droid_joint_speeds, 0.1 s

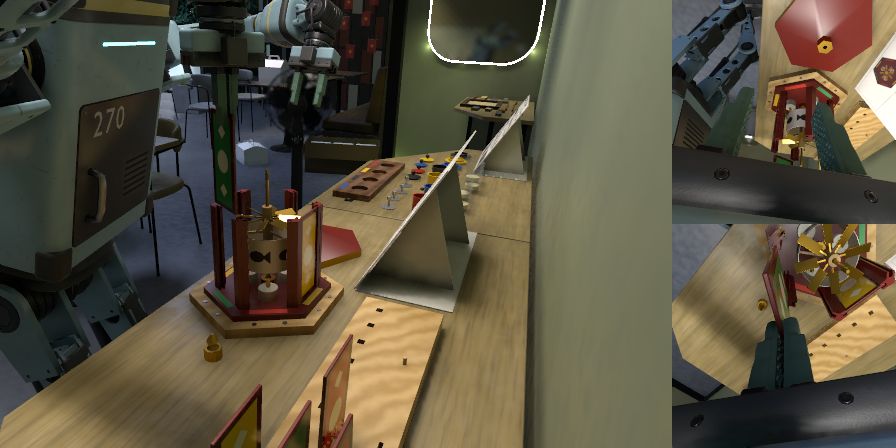R joints 129 30 -91 124 116 -89 -40, 303 -87 345, 0 -1 -100, 72 69 -1, 3. L joints 128 78 -103 110 -57 92 -74, 357 353 320, -13 -40 -91, 95 -32 1, 50. Torso joints 497. Base. Camera 533 -796 468, -7 93 -37, 99 10 4

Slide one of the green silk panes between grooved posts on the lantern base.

[-0.04, 0.01, -0.03, 0.03, -0.06, 0.03, 0.02, 1.00, 0.00, 0.00, 0.00, 0.00, 0.00, 0.00, 0.00, 0.54, 0.000, 0.000, 0.000, 0.00]
